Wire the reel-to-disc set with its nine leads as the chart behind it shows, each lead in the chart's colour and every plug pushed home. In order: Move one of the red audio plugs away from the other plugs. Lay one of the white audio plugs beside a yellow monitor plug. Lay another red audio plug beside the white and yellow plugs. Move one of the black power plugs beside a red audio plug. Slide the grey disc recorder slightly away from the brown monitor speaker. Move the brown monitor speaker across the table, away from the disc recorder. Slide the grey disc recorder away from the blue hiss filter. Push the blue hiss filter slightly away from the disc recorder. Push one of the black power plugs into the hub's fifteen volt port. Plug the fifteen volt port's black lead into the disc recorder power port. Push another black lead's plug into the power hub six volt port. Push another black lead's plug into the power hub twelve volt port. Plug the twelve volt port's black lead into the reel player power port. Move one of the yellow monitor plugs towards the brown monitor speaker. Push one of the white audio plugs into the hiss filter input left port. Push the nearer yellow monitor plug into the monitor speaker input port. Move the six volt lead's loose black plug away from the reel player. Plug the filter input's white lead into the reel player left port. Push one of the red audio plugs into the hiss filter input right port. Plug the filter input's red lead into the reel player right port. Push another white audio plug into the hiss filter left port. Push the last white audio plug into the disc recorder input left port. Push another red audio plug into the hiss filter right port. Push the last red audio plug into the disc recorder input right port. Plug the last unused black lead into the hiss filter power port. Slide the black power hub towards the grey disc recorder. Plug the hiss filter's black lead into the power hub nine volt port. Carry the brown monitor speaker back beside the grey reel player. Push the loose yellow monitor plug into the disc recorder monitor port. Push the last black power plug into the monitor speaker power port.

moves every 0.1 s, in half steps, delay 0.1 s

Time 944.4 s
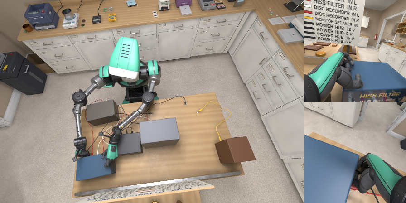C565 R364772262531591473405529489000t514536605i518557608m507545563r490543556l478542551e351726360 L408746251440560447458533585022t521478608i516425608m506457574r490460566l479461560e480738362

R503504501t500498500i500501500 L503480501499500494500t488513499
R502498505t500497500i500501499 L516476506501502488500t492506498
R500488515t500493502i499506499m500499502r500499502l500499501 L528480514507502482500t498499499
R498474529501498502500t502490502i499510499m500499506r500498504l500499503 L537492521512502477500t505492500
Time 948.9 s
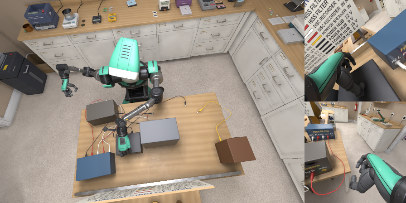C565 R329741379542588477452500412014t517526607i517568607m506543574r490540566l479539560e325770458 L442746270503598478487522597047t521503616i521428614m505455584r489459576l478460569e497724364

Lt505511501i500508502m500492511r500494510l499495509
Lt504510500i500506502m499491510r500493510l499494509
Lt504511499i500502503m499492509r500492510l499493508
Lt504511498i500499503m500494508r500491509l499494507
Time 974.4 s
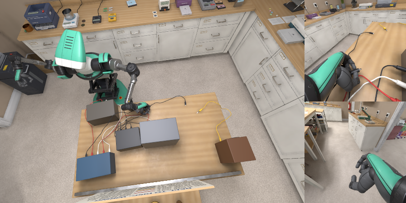C565 R221741406542588477452500412014t517526607i517568607m506543574r490540566l479539560e217770484 L477768348540586468440498420001t517467607i519444608m507456569r490460561l479460555e449728427

L421464504492532492500t503478485i504520484m500500497l500500498
L418468501494532496500t504476483i505522482m500500497r500499498l500499498
L418470501495532498500i505523482m500500497
L418472501497532497500t504475482m500499498r499499499l500499499
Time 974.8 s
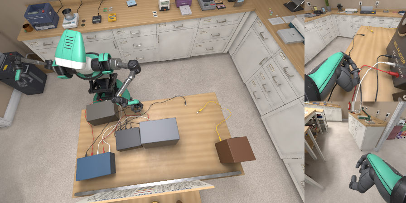C565 R221741406542588477452500412014t517526607i517568607m506543574r490540566l479539560e217770484 L461760348536581454423498436001t517466607i519444608m507456565r491460558l479460552e452726433

L420474502497532497500r499499499l500499499e499486507
L437480501497526499500
L459486501497516499500
L480494500498508501500i505523481r500499499
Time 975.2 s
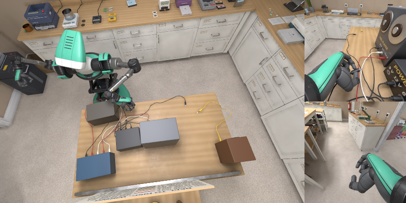C565 R221741406542588477452500412014t517526607i517568607m506543574r490540566l479539560e217770484 L445755348527579445411499455001t517466608i519444609m507455563r490459557l478458551e452724435

hold
L500498500
hold
hold
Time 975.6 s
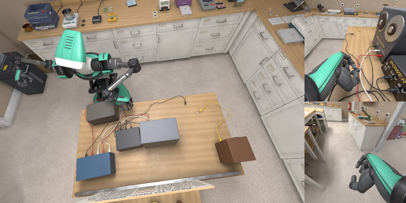C565 R221741406542588477452500412014t517526607i517568607m506543574r490540566l479539560e217770484 L442754348525579443409498458001t517466608i519444608m507455563r490458556l478458551e452724435

hold
B503508500
B507522500
B512537500
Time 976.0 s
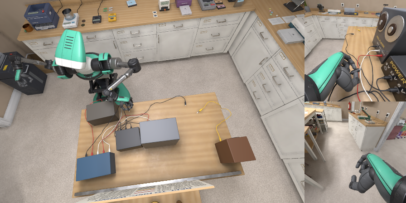C565 R221741406543587477452500412014t517526607i517568607m506543574r490540566l479539560e218770484 L442753348525579443409498458001t517466608i519444608m507455563r490458556l478458551e453724434

B516547500
B518553500
B518553500
B516548500
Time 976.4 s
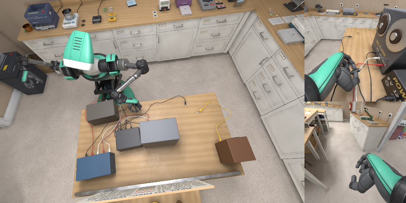C565 R244741400542588477452500412014t517526607i517568607m506543574r490540566l479539560e243770479 L465754343524579444409498458001t517466608i519444608m507455563r490458556l478458551e477724429

B512538500
B508524500
hold
hold
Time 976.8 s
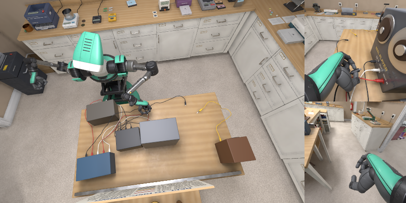C565 R258740398542588477452500412014t517526607i517568607m506543574r490540566l479539560e254770477 L479754340524579444409497458001t517466608i519444608m507455563r490458556l478458551e488724427

hold
hold
hold
hold
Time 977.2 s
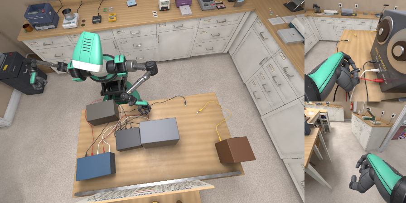C565 R257741398542588477452500412014t517526607i517568607m506543574r490540566l479539560e254770476 L478753340525579443409498458001t517466608i519444608m507455563r490458556l478458551e488724427

hold
hold
hold
hold
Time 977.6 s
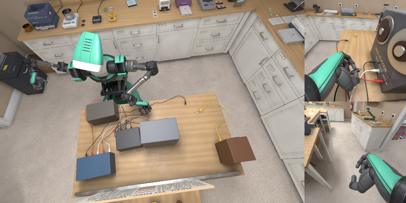C565 R258741398542588477452500412014t517526607i517568607m506543574r490540566l479539560e254770476 L479754340525579444409498458001t517466608i519444608m507455563r490458556l478458551e488724427

L489508496500504504500
L474518492500508511500
L454530485501514517500
L438540479503520523500
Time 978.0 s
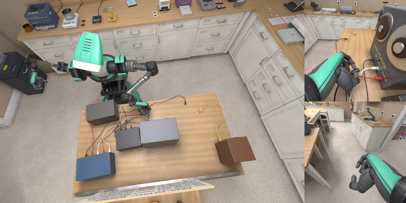C565 R258741398542588477452500412014t517526607i517568607m506543574r490540566l479539560e254770476 L476756339520580443408495460001t517466608i519444608m507455563r490458556l478458551e488724426

L430548476505524526500
L430548474506524528500e493502484
L440544472504522524500
L451536469504518520500
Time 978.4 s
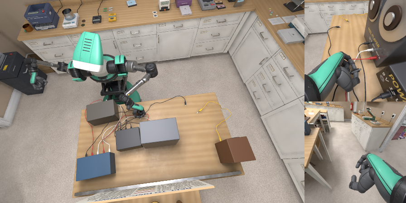C565 R258741398542588477452500412014t517526607i517568607m506543574r490540566l479539560e254770476 L462765334497583444406480474001t517466608i519444608m507455563r490458556l478458551e487726423

L473524473503512512500
L490512478501506506500
L499504487
hold
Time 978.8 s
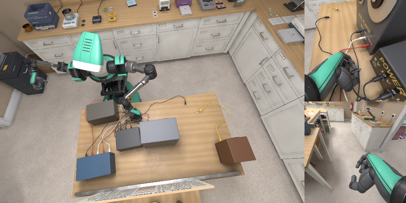C565 R258741397542588477452500412014t517526607i517568607m506543574r490540566l479539560e254770476 L454771328485583446406471482001t517466608i519444608m507455563r490458556l478458551e485726419

hold
hold
hold
R513488494500498500500
R529476485500496500500
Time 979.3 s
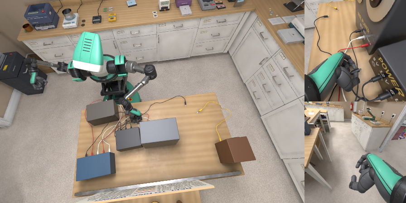C565 R258741398542588477452500412014t517526607i517568607m506543574r490540566l479539560e254770476 L454771327484583446406471482001t517466608i519444608m507455563r490458556l478458551e485726418

R552458473499492498500
R569448463499488498500e464444463
R582450458499486498500e465438465
R589462454499486498500e470444456
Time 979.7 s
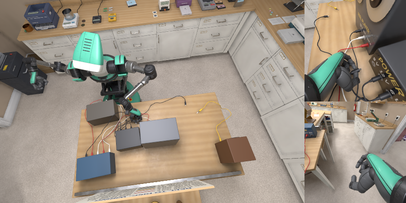C565 R267733393544587479457500410014t517526607i517568607m506543574r490540566l479539560e248762471 L454771327484583446406471482001t517466608i519444608m507455563r490458556l478458551e485726418

R595478452498486496500e473458448
R598492450498486496500e477462442
R600500450498488496500e480464435
R600498450498488496500
